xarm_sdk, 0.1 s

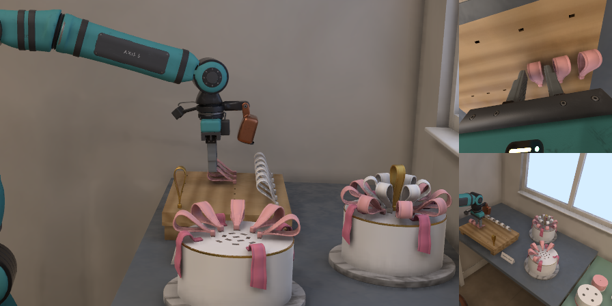R 609 -96 110, 5 -2 -100, 34 94 0, 33. Base. Camera 38 -1865 521, 32 93 -20, 95 -32 3
arm.set_servo_cartesian([608.6, -96.3, 110.0, 179.9, 3.2, 160.3])
arm.set_gripper_position(256)
base.move(0.0, 0.0, 0.0)

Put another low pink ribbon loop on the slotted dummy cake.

arm.set_servo_cartesian([608.6, -96.2, 91.8, 179.9, 3.3, 160.3])
base.move(0.1, 0.0, 0.0)
